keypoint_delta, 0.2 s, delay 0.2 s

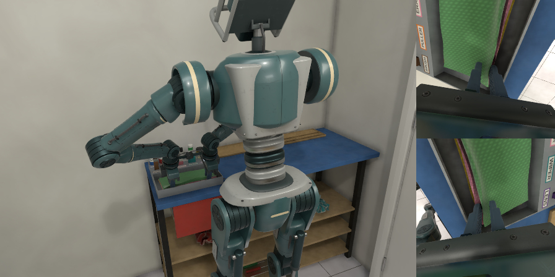R -42 645 1148, -11 94 32, -30 -34 89, 16. L -201 644 1092, -11 94 32, 29 34 -89, 16. Base. Camera 685, -2 37 93, 100 6 0

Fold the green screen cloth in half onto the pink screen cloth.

R501495496 L501494496500501501500501501 B500500500
